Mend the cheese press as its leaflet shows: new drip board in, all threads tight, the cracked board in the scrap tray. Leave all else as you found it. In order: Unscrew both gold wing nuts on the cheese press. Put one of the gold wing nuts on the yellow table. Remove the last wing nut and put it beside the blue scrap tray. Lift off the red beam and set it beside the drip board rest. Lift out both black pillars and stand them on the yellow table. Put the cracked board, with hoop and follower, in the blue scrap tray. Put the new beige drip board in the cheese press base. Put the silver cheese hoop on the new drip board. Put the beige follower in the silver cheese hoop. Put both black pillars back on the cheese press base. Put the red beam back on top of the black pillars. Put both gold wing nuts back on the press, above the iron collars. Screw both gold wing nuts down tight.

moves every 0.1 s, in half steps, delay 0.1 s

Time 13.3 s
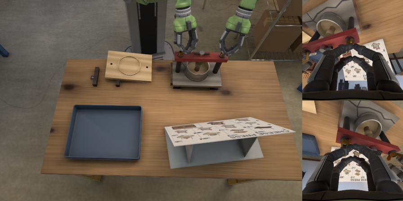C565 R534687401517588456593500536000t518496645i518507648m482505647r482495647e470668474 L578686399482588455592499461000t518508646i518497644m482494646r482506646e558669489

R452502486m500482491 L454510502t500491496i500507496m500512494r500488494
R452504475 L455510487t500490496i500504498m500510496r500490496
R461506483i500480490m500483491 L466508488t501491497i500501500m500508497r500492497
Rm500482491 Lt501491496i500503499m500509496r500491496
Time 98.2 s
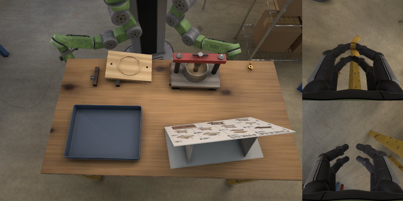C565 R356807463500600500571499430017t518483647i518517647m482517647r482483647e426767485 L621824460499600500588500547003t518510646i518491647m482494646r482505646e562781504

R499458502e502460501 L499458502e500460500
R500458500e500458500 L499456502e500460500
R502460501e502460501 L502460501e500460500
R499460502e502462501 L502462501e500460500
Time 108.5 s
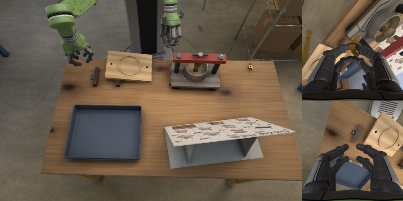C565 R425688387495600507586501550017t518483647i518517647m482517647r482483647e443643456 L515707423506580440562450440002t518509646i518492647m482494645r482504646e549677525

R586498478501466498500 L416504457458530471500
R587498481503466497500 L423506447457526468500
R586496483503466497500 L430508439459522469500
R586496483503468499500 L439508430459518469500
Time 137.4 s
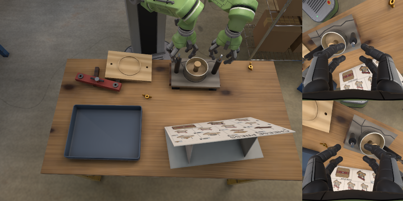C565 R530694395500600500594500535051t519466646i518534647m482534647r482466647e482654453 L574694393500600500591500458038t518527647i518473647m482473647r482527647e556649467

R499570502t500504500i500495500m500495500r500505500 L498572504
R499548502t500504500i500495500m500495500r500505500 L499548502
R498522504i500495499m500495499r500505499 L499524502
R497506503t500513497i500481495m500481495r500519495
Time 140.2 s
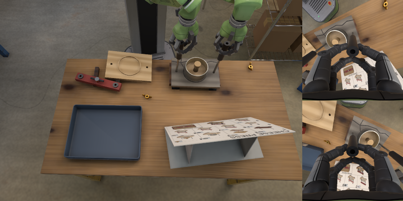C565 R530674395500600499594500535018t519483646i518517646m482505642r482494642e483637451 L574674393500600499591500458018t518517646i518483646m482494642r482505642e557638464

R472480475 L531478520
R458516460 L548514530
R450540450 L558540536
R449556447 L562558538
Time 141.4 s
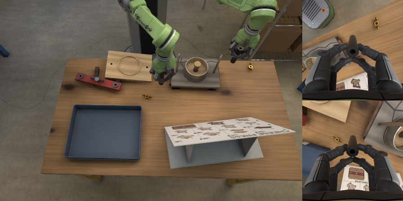C565 R509706374500600501594500535018t519483646i518517646m482505642r482494642e474654442 L599706407499600501591501458018t518517646i518483646m482494642r482505642e565659475

R497562501 L499560502
R498542504 L497540501
R498522504 L497522503
R498510504 L497508503
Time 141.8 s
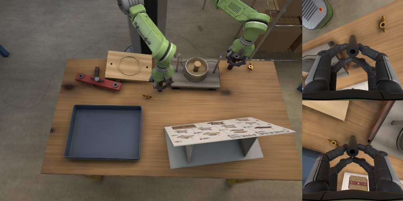C565 R509720373500600500594500535018t519483646i518517646m482505642r482494642e474658443 L600721407500600500591501458018t518517646i518483646m482494642r482505642e565664476

R498502504498500499500
hold
hold
hold
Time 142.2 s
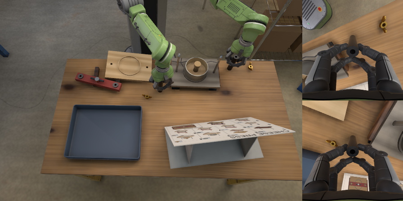C565 R509721374500600499594500535018t519483646i518517646m482505642r482494642e474658443 L600721407500600500591500458018t518517646i518483646m482494642r482505642e565664476

R497500501t500510496i500484494m500492496r500508496 Lt500490496i500515495m500507497r500493497
Rt500502499i500497499m500499499r500501499 L497500503t500498499i500503499m500501499r500499499
Rt500499500i500501500m500501500r500499500 Lt500501500i500499500m500499500r500501500
Rt500499500i500501500m500501500r500499500 Lt500501500i500499500m500499500r500501500
R499498502t500498500i500501500m500502500r500498500 L497498501t500502500i500498500m500498500r500502500
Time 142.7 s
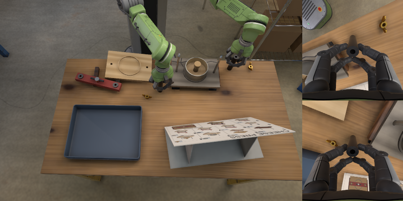C565 R509721374500600499594500535021t519482646i518519646m482507643r482493643e474658443 L600721407500600500591500458021t518518646i518481646m482492643r482506642e565664476

R499494502t500498500i500502500m500502500r500498500 L499492502t500502500i500498500m500498500r500502500
R497478501t500492500i500508500m500512502r500488502 L499478502t500508500i500492500m500489502r500512502
R497464503t500487500i500513500m500520503r500480503 L497462503t500512500i500487500m500481503r500520503
R498454504t500483500i500517500m500525503r500475503 L497454503t500516500i500483500m500476503r500525503
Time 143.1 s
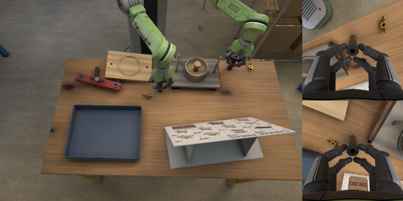C565 R509719373500600499594500535027t519479646i518522646m482510643r482490643e474658443 L600720407500600500591500458027t518522647i518478646m482489643r482510643e565664476

R498454506t500483500i500518500m500525502r500475502 L497454501t500517500i500482500m500475502r500525502
R495466511500504500500t500482500i500519500m500523501r500477501 L502466496500496500500t500518500i500481500m500477501r500523501
R491482520500508500500t500482500i500519500m500521500r500479500 L503484493500492500500t500518500i500481500m500478501r500522501
R487498531502510501500t500482500i500519500m500520500r500480500 L503498488502488501500t500518500i500481500m500480500r500521500
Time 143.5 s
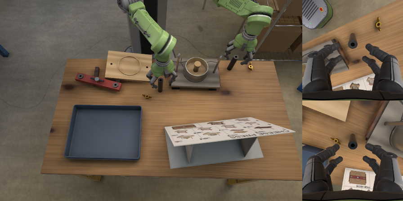C565 R508710375500600499594500533074t519455647i518545647m482542647r482458647e473658445 L600711407500600500592500460074t518545647i518455647m482458647r482542646e566661475

R485504539502514501500t500483500i500519500m500520500r500481500 L504506485500486500500t500518500i500481500m500480500r500520500
R481514549500522500500t500484500i500518500m500519500r500481500 L505512483500480500500t500516500i500481500m500481500r500519500
R478518556500526500500t500488501i500514500m500517500r500483500 L508514482500476500500t500512501i500486500m500483500r500516500
R477520558502526501500 L506516481498474499500t500508500
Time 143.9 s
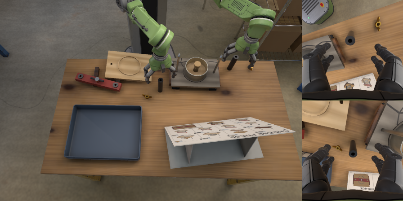C565 R505712384500600499598500520120t519433647i518569647m482567647r482433647e469664454 L601713403499600501596501472121t518567647i518431647m482433647r482567647e567659471

R478522556502526501500t500495500i500503500 L506516481498474499500t500506500
R480522550502524501500 L506518481498478499500t500503499r500501500
R483520545503520499500 L507516483498480499500
R487514536500514500500 L504514486498486499500
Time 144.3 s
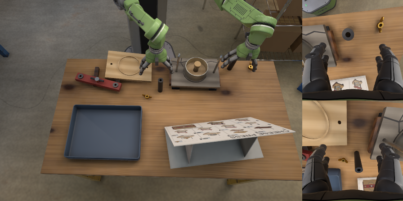C565 R501717395500600499600500502126t519426647i518574647m482575647r482425647e464669464 L603717398499600500599501490126t518574647i518426647m482425647r482574647e569658467

R488510528500508500500 L502508490498490499500
R493506517 L502504496
hold
hold
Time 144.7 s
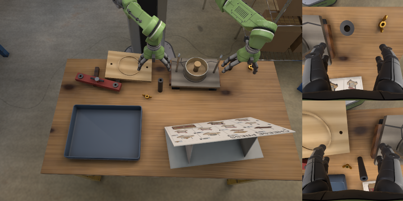C565 R499719400500600499600500496126t519426647i518574647m482575647r482425647e463671467 L604719396500600500600500496126t518574646i518426647m482425647r482574647e570657466

hold
hold
R497516501e502514494 L499518502501498498500e502512494
R498536499500502500500 L499536502
R498542499 L499542502
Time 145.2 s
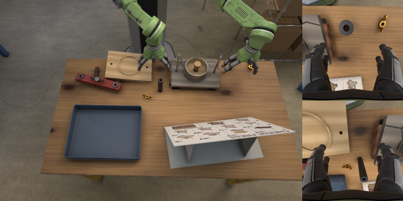C565 R499722400500600500600500497126t519426647i518574647m482575647r482425647e463674467 L604722396500600500600500497126t518574646i518426647m482425647r482574647e570660466

R498536499 L500534500500500500500
R497530503 L497530503
R498518504 L497518503
R503510503 L492508503
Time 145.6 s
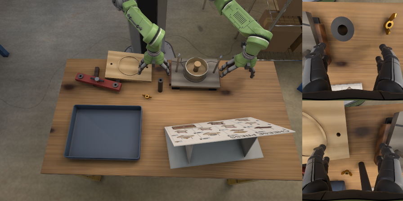C565 R499729400500600500600500496126t519426647i518574647m482575647r482426647e462675468 L604730396500600501600500497126t518574646i518426647m482425647r482574647e570660465

R508502501 L489500504
R511498500 L486500503m500500499
R513498501 L484502502
R513498501 L482502501
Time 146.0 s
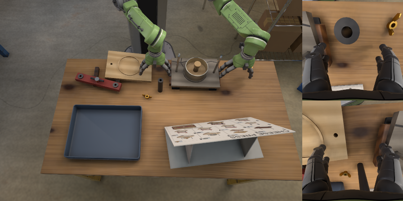C565 R501730400500600500600500496126t519426647i518574647m482574647r482426647e463675467 L602730396500600500600500497126t518575646i518427647m482427647r482574647e569661466

R514498502m500501499 L481502503i500498499
R513500501i500504498m500504498 L484504502m500496498
R510500502i500507497m500507497 L484506502i500492497m500493497
Ri500510496m500510496 Li500490496m500490497
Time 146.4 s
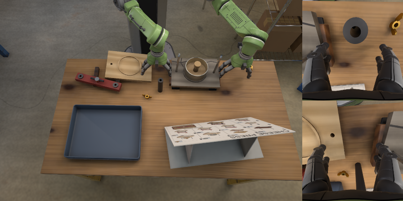C565 R503730400500600499600500496124t519426647i518566650m482566649r482426647e464674466 L601730396500600500600500497125t518574646i518433649m482433649r482574647e568661466

Ri500513495m500512495 Li500488495m500488496
Ri500515494m500514494 Li500486495m500486495
Ri500516494m500516494 Li500485494m500485494
R506498502i500518493m500517493 L488504503i500483494m500483494
R506486502i500519492m500518493 L488492503i500482493m500482493
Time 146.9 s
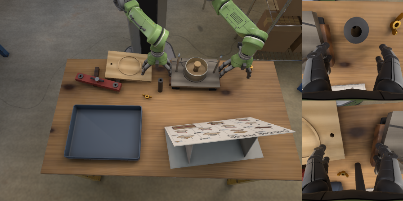C565 R503730400500600499600500496124t519426647i518566649m482567649r482426647e464674466 L601730396500600500600500497125t518574646i518433649m482433649r482574647e568661466

R508470501i500519491m500519492 L486478503i500481492m500481492
R508450501i500521491m500520492 L487458501i500481491m500481491
R507438503i500522490m500521491 L488442503i500480491m500480491
R507434503i500523490m500522490 L488436503i500478490m500479490
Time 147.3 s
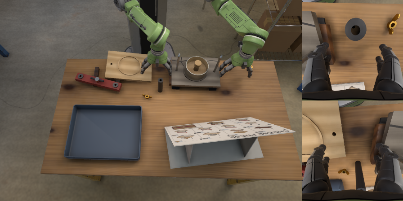C565 R503724400499600500600501496126t519426647i518568649m482569649r482426647e465673466 L601724396502600500600498497126t518574646i518432649m482432649r482574647e567661467

R508432501i500522489m500521489 L486438503i500478489m500478489
R508432501502500496500i500523489m500522489 L487440501i500477489m500478489
R508432501i500523488m500522488 L487438501i500477488m500477489
R508434501i500524487m500523488 L487438501i500476488m500476488
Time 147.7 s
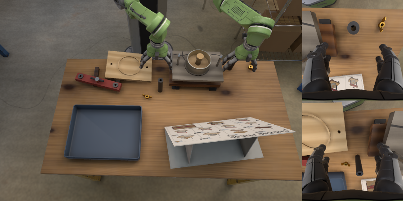C565 R503711400498600500600502496126t519426647i518570649m482570648r482426647e466668464 L601712397502600500600498497126t518575646i518430648m482430648r482574647e568658467

R510432502e507456488 L485438500i500476487e502486490
R509432504i500525487m500523488 L484438502m500477488
R509436504i500525486m500524487 L485440500i500476487m500476487
R509450504i500526486 L485454500i500476487
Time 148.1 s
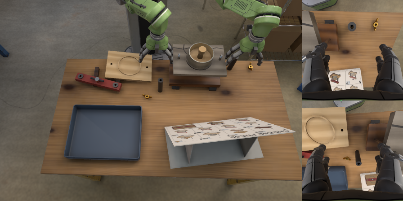C565 R502699399498600500600502496126t519426647i518571648m482571647r482426647e466660463 L602699397503600500600497497126t518575646i518429648m482429648r482574647e568655465

R509460504m500524487 L483466499i500476487m500476487
R512462503i500525486 L483466499i500475487m500476487
R510458502i500525486 L480464500i500475486m500476486
R495458496500498496500m500524487 L467464497m500475486
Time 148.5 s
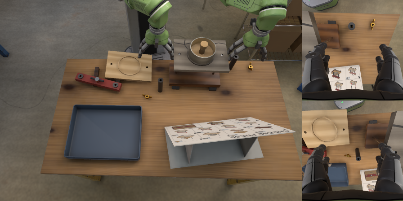C565 R502692399498600500600502496126t519426647i518572647m482572647r482426647e466654462 L602691397503600500600497497126t518575646i518427648m482428647r482574647e569651464

R477464483500496496500i500526485 L449470493499496506500
R456474470501492494500 L426476490499492506500i500476484
R439480459501490494500i500526485 L406482486499490506500i500476483
R429484452500488496500 L393488486499488506500
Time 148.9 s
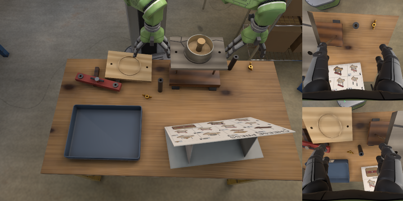C565 R493686394498600500600502500126t519426647i518573646m482574647r482426647e463650459 L594687396503600500600497501126t518575646i518427649m482427647r482574647e564650463

R425488446500486496500m500523487 L390490487499488506500i500477483m500475486
R425490446500484496500 L390494487499488506500i500477485
R427490447500486496500 L390494487499486506500i500477486m500474485
R434492452500488496500 L396494488499488506500i500477487
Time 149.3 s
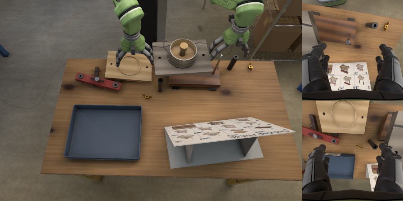C565 R474685382498600500599502510126t519426647i518574646m482574646r482426647e457647452 L574686393503600500599497511126t518575646i518428644m482427647r482574647e555651464

R443492460500490496500 L404494489499492508500i500476488
R458492471499492497500 L421494490499494508500i500476489
R477492483i500526486 L440492492m500475485
R495494496498498495500m500523487 L460492496
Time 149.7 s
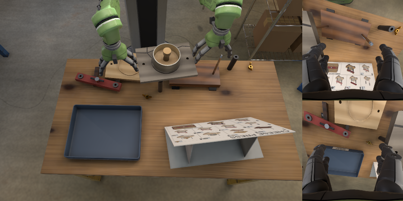C565 R460685373498600501599502517126t519426647i518574646m482574646r482426647e453645446 L559686391503600500598497518126t518575646i518426644m482426646r482574647e550651463

L474494500499500506500i500477489
L482494501
Re502458505 Le498462506
Ri500526484 Lm500475486
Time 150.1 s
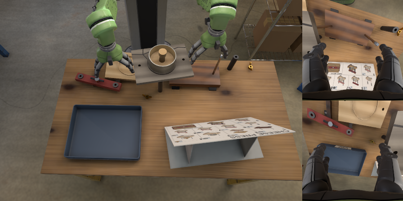C565 R458685372498600499599502517126t519426647i518574648m482574646r482426647e453646446 L557686391503600501598497519126t518575646i518426646m482426646r482574647e549648463

R517496507
hold
Lm500476486
Ri500526484 B502500498
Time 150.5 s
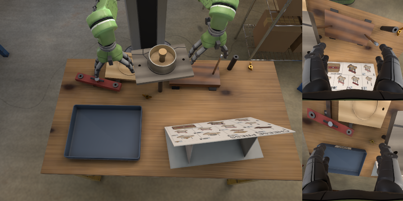C565 R458685372498600499599502517126t519426647i518574648m482574646r482426647e453646446 L557686390503600501598497519126t518575646i518426646m482425647r482574647e549646464

Ri500526483 B507500492
B515499483
R518498503502498494500 B524498472
R516500498 B532497463
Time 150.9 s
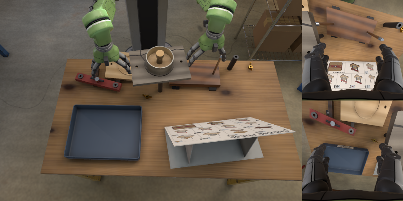C565 R452684369498600499599503512126t519426647i518574646m482574646r482426647e450646442 L552685383503600501599497514126t518575646i518426646m482426647r482574647e547646455

Lm500476486 B539496456
Li500478488 B544495450
B547495445
B548495443
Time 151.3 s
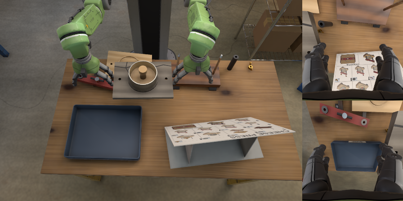C565 R435685358498600500600502500126t519426647i518574646m482574646r482426647e444646433 L536686359503600501600497501126t518575646i518426647m482426647r482574647e541646436

Rm500523488 B548495444
B546495447
Ri500526485 B543495451
Rm500522487 Lm500476485 B537496457
